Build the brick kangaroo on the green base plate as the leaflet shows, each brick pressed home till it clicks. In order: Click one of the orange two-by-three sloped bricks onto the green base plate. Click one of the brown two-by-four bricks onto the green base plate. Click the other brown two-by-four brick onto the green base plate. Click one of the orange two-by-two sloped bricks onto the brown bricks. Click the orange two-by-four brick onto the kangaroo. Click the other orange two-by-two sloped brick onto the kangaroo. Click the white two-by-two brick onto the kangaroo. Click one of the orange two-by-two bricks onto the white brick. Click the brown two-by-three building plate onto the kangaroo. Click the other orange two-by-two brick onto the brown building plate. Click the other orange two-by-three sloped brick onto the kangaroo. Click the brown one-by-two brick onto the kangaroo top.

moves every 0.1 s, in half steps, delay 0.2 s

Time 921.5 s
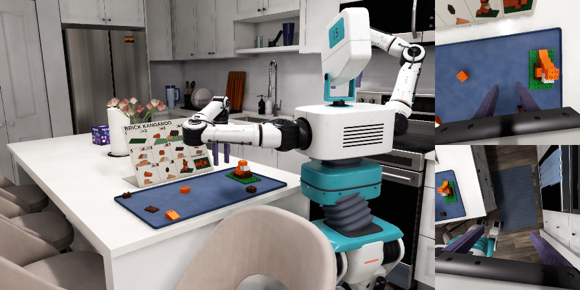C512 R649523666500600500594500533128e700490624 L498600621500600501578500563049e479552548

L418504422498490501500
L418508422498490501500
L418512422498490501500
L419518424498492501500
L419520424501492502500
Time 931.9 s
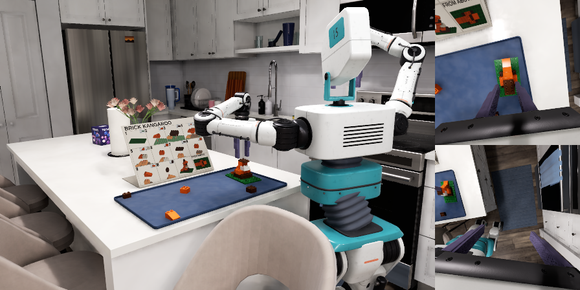C512 R649523666500600500594500533128e701490624 L525598648500600500583500556044e486549584

L414508442500478500500
L411514439500476500500
L411518439498476501500
L411520441498476501500
L411522441498476501500
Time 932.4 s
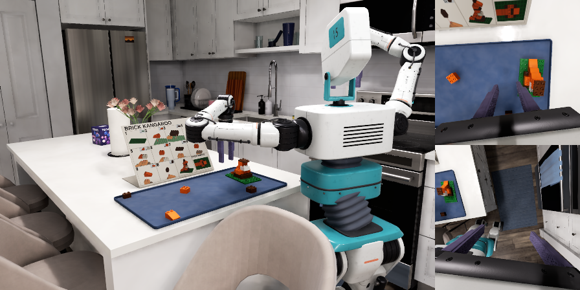C512 R649523666500600500594500533128e701490624 L503601633500600501570499572050e479552561

L409526440500476500500
L408528438500476500500
L411528439498476501500
L416526444498476501500
L427526451501480502500
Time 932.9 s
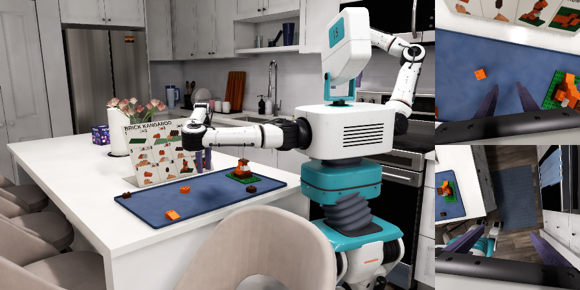C512 R649523666500600500594500533128e701490624 L478607616500600500552499586050e479554541

L445524462501486502500
L464522477500490500500
L482520489
L495516497
L500510500
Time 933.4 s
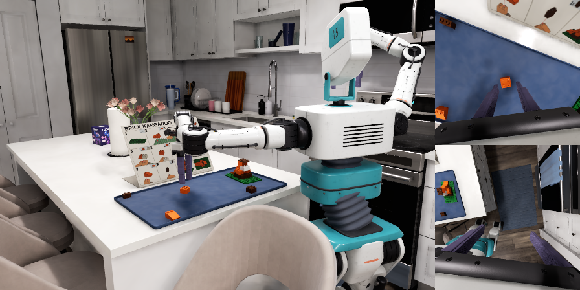C512 R649523666500600500594500533128e701490624 L463614606501600500538499592050e481554534

L500508500
hold
hold
hold
L502514499
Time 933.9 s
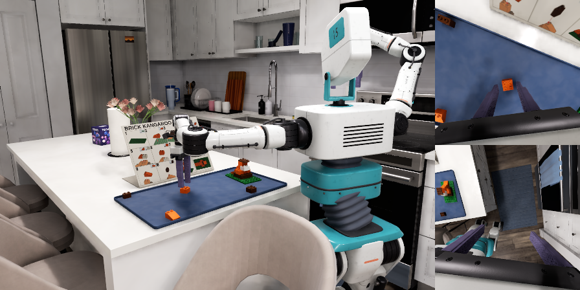C512 R649523666500600500594500533128e701490624 L463616606500600500538500592050e481554533

L502528499
L500530500
L501522502501500502460
L501512502501500502460
L500506500500500500460
